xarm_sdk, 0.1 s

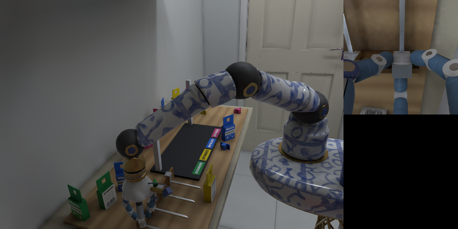R 492 411 65, 0 0 -100, 50 87 0, 25, tips 0 -19 148, 19 11 147, -18 11 148. Base. Camera 147 926 673, 36 -83 -42, -93 -37 -7
arm.set_servo_cartesian([492.3, 410.6, 64.7, 180.0, -0.1, 150.1])
arm.set_gripper_position(149)
arm.move_thumb(0.0, -18.7, 147.5)
arm.move_index(18.6, 10.9, 147.5)
arm.move_middle(-18.3, 10.5, 147.5)
base.move(0.0, 0.0, 0.0)

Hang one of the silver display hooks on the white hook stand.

arm.set_servo_cartesian([492.3, 410.8, 64.9, 180.0, -0.1, 150.1])
arm.set_gripper_position(55)
arm.move_thumb(0.0, -13.8, 144.5)
arm.move_index(12.1, 6.9, 144.0)
arm.move_middle(-11.8, 7.0, 144.1)
base.move(0.1, 0.1, 0.0)
